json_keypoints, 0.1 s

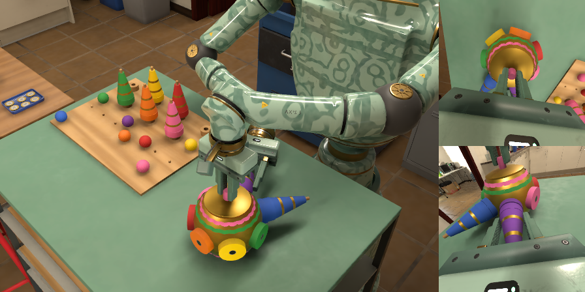R 464 -25 925, 88 39 -27, 41 -91 1, 47. L 574 23 1015, 1 0 -100, 3 -100 0, 16. Base. Camera 1050 468 1700, -54 -53 -65, -69 72 -2
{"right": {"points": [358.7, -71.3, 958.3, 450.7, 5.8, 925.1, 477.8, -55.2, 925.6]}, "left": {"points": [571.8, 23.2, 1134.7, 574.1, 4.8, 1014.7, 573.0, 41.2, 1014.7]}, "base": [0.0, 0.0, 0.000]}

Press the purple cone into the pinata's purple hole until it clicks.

{"right": {"points": [359.2, -71.2, 958.0, 451.8, 4.8, 925.5, 477.8, -53.3, 926.0]}, "left": {"points": [572.3, 23.7, 1126.3, 573.0, 13.6, 1006.3, 572.4, 33.6, 1006.3]}}
